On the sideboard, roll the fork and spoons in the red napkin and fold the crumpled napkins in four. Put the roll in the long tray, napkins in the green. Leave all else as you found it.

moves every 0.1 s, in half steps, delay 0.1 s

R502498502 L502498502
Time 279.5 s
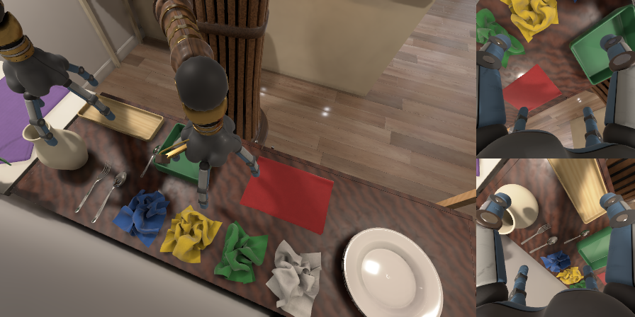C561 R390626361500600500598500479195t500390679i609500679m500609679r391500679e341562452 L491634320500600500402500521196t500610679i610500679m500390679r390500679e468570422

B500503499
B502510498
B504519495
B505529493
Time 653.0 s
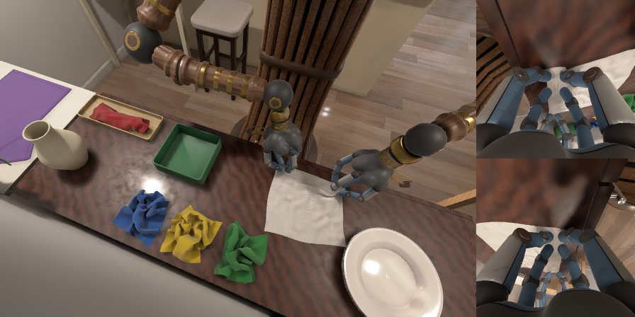C561 R549679343522593471590492544019t500480679i520500679m500519679r481500679e439605404 L596679323464593493535506407031t500525679i526501679m500475679r475500679e709584375

R497504513502500502500 L503504514
R498504509
L499506506
L499506506500500500500
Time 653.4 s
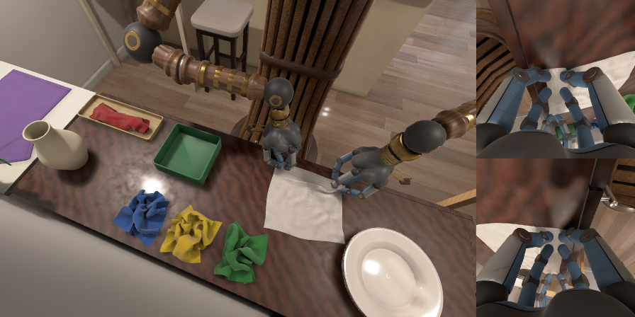C561 R549680345521594472590493543019t500480679i520501678m500519679r481500679e438605405 L597679325465594493535506407031t500525679i526500679m500475679r475500679e710582374

hold
Ri513500506 Li514497505
hold
L499506504498500500500e502498500
L499504506492498502500e506490501
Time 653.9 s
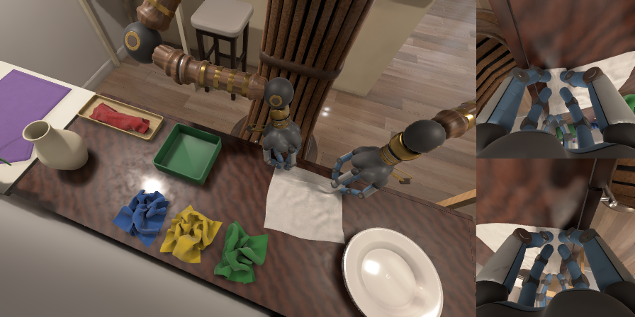C561 R549679345521594472590493543019t500480679i520500679m500519679r481500679e438605404 L597679325466594493535506407031t500525679i525500679m500475679r475500679e710582374

Ri513499506 L500504508486498503500e512486509
L503504512481498506500e513488522
L503504514475498508500e516494542
L503504514471498507500i514498505e514506560
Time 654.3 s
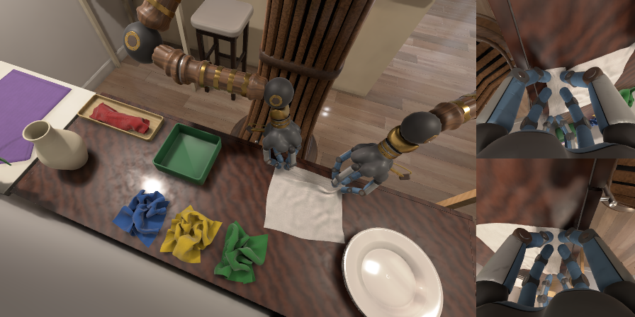C561 R549679345521594472590493543019t500480679i520500679m500519679r481500679e438605404 L597679326463591481536495407031t500525679i525499679m500475679r475500679e712579377

L504502518469498507500e511514573
L506502517473498506500i515499505e506520581
L503502512484498504500e500518555
Li514499505
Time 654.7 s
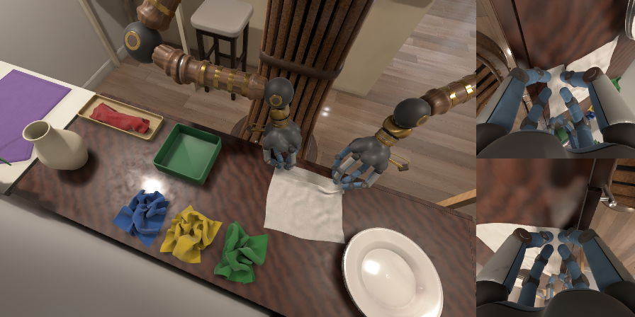C561 R549679346521594472590493543019t500480679i520500679m500519679r481500679e438605404 L598678328460584463538478410031t500525679i526500679m500475679r475500679e715581391

hold
hold
Lt500501500r499500500e500496490
Ri514499505 Lt500503500i515498505m500498500r497500500e499492480
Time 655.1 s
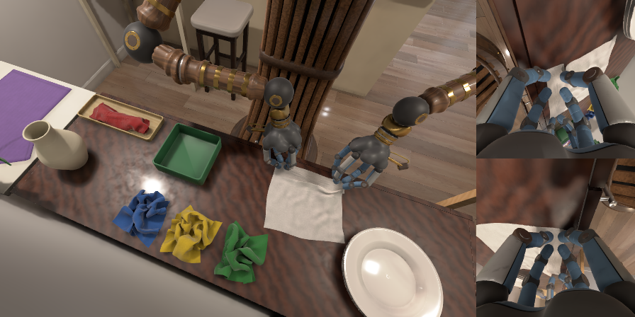C561 R549679345521594472590493543019t500480679i520500679m500519679r481500679e438605404 L598678328460583462538477410031t500525679i526500679m500475679r475500679e715582394

L498504500502500500500e501488469
L496502499504502499500i516498505m500497500e499486461
L494502499504502499500t500503500i519498504m500496500r497500500e498486455
L494504499503502497500m500497500e500484453
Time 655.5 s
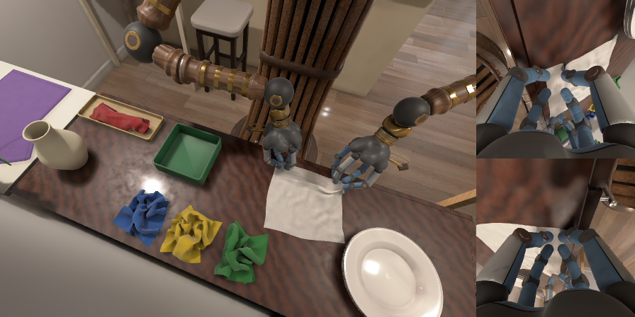C561 R549679345521594472590493543019t500480679i520500679m500519679r481500679e438605404 L598678328460584463537478410036t500528679i528500680m500473679r472500679e715579388

L494504499503502497500t500505500i520498503m500495500r495500500e495484452
L494504499504502499500t500502500i518498504m500498501r497500501e494484454
L494504499504502499500t500505500i521498503m500495500r495500500
L494502499506502499500t500503500i519498504m500497500r497500500
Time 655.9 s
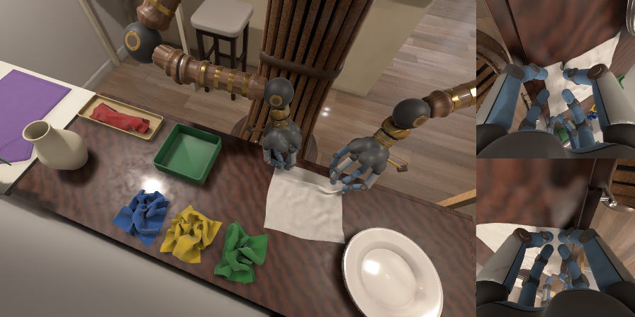C561 R549679345521594472590493543019t500480679i520500679m500519679r481500679e438605404 L596678327461586467535480408045t500532679i534500678m500468679r468500679e715575377

L494502499506502499500t500506500i522498503m500494500r494500500
L494504501503502497500t500502500i519498504m500497500r497500500
L494504501503502497500t500505500i522498503m500494500r494500500
L494502501504502499500t500503500i520498504m500497500r497500500
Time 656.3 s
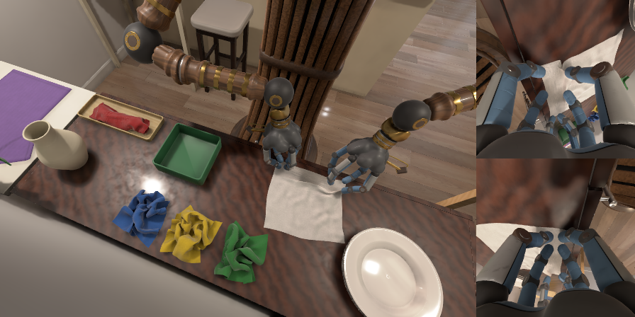C561 R549679345521594472590493543019t500480679i520500679m500519679r481500679e438605404 L595677327463588470533483407055t500537679i540501678m500463679r463500679e714573371

L494504499506502499500t500506500i522497503m500494500r494500500
L494504499506502499500t500503500m500497500r497500500
L494504499504502499500t500505500i522497503m500494500r494500500
L496504501504502499500t500503500m500497500r497500500
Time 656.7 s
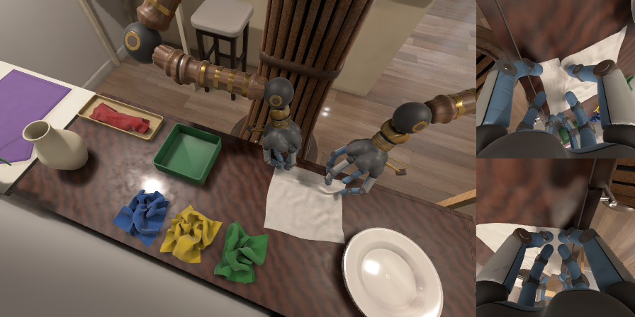C561 R549679345521594472590493543019t500480679i520500679m500519679r481500679e438605404 L593677327463589474531486406066t500543679i546500678m500458679r458500679e712571364

Ri513499505 L496504501504502499500t500505500i522497503m500494500r494500500
L494504501506502499500t500503500m500497500r497500500
L494506501506502499500t500505500i523498503m500494500r494500500
L496506499506502499500t500503500i520498503m500497500r497500500
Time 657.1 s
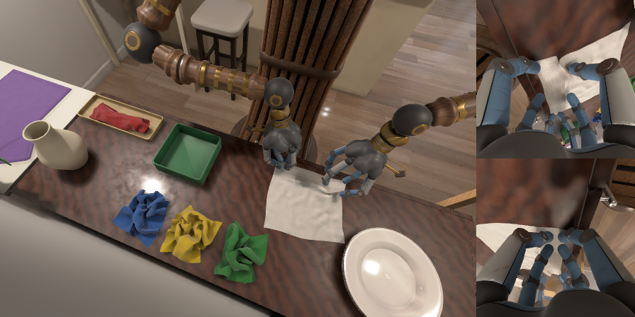C561 R549679345521594472590493543019t500480679i520500679m500519679r481500679e438605404 L592676326465591478529489405076t500548679i552500678m500452679r453500679e710568359

L496508499509500496500t500504500i521498503m500496500r496500500
L496510499515500493500i521498503r497500500
L495512497518502490500
R498504502 L495512497520502489500t500501500m500498500r498500500e460476433
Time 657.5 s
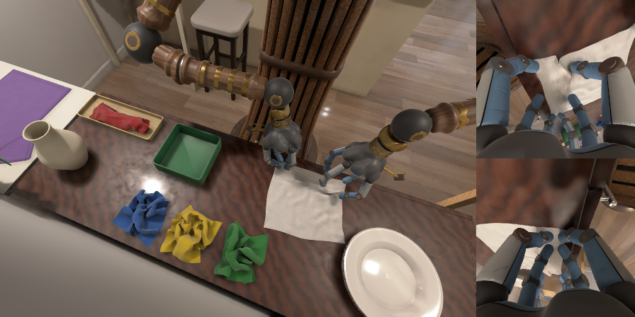C561 R549680345521594472590493543019t500480679i520500679m500519679r481500679e438605404 L591677326470594487528495404085t500552679i554500678m500448679r448500679e706565349

L495514497522500489500
L495514497520500489500
L496514499519500492500
L496512501517500494500t500501500
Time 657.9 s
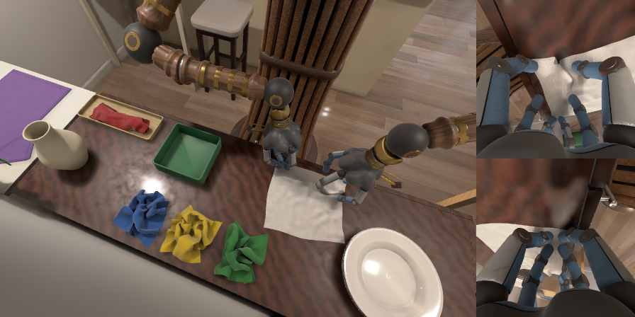C561 R549679345521594472590493543019t500480679i520500679m500519679r481500679e438605404 L590678325478598500527506404087t500553679i556499678m500447679r447500679e696559334

L498510500511500495500i517498503
L498510502506500499500i515499503
Li514500503
Li513501503
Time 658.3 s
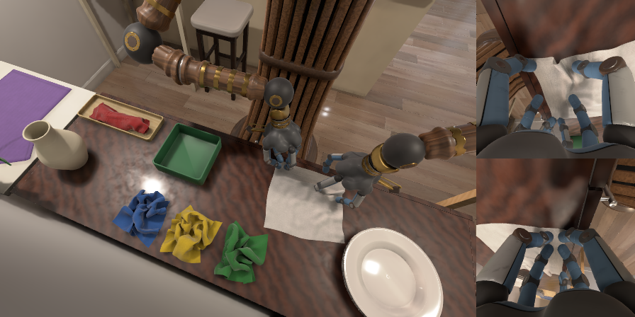C561 R549679345521594472590493543019t500480679i520500679m500519679r481500679e438605404 L590679324484598509527513405088t500554679i558498679m500447679r447500679e690556327

Li512501503
Ri512499506 Li511501503
Li511501503
Li510501503
L501510504i509502503
L501512504500498502500i509502502
L499514504500496500500t500502500i511502502m500497500r497500500
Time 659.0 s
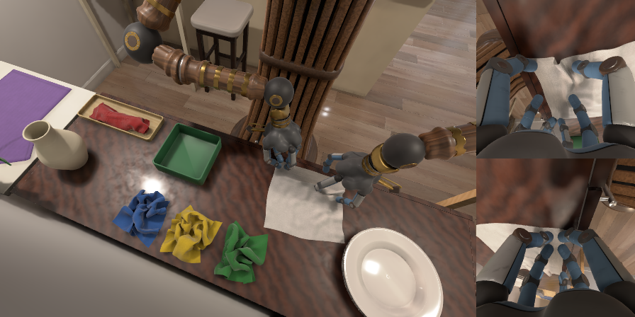C561 R549679346521594472590493543019t500480679i520500679m500519679r481500679e438605404 L590679324484598510527514405088t500554679i557499680m500447679r447500679e690556327

L497514503t500503500
L497514503t500504500i511502502
Ri513499505 L497514503499498504500t500507500i513502501m500497500r497500500
L494512501
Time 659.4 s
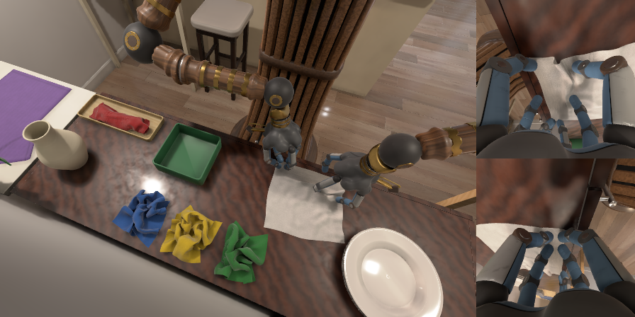C561 R549679346521594472590493543019t500480679i519500679m500519679r481500679e438605404 L590679324486599509529513405091t500554678i558499679m500444679r444500679e688556326

L494512501t500510501i515502501m500495500r495500500
L494512501m500497500r497500500
Ri513500504 L494510501t500512501i515502501m500495500r495500500
L496510501m500497500r497500500
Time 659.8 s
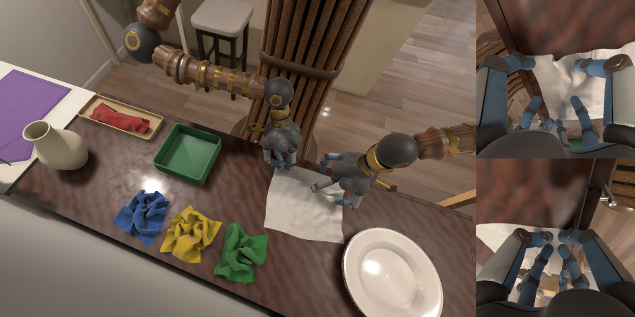C561 R549679346521594472590493543019t500480679i519500679m500519679r481500679e438605404 L588679324487599509530512405100t500559678i562500678m500440679r440500679e688557325

L496510501t500513501i516501501m500495500r495500500
L496510501t500512501
L496512499t500513501i517501501m500495500r494500500
Ri513499505 L496512501t500512501m500496500
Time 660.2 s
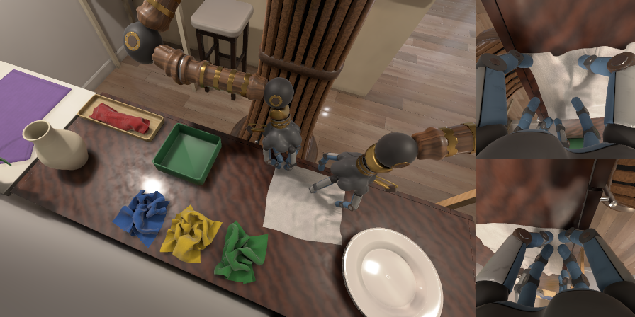C561 R549680345521594472590493543019t500480679i520500678m500519679r481500679e438605404 L587679324486599508530512405114t500568678i568500678m500435679r435500679e687558325

L496512501t500513501i518502501m500495500r495500500
L496512501t500512501i517502501m500495500r496500500
L496512501t500511500i518502500m500495500r495500500
Ri512499506 L496512501t500510500i519502500m500494500r495500500
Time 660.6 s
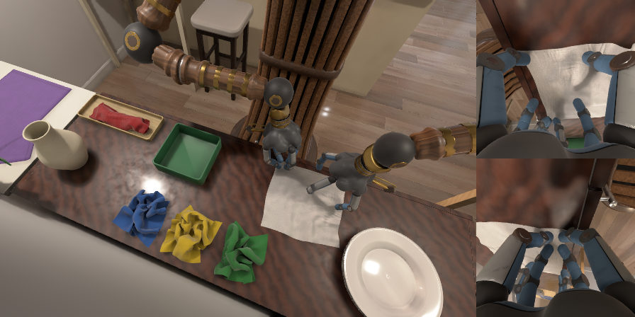C561 R549680345521594472590493543019t500480679i520500678m500519679r481500679e438605404 L586679323486599508530511405128t500577679i574500679m500430679r430500679e686558324

L498512500t500508499i518502499r496500500
L498512500t500506500i515502500r497500500
Lt500499500i498500500m500507499r507500499
Lt500492500i486500500m500515499r515500499
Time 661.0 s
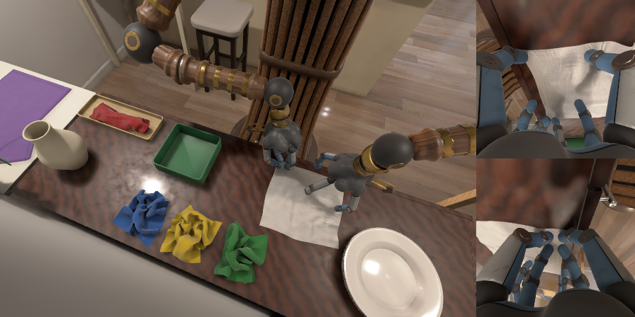C561 R549679346521594472590493543019t500480679i520500679m500519679r481500679e438605404 L585679323487599508530512405135t500580679i578500679m500425679r425500679e685558323

Lt500486500i478500499m500521498r521500498
hold
Lt500488500i488501499r508500499
Lt500490500m500503500r503500500
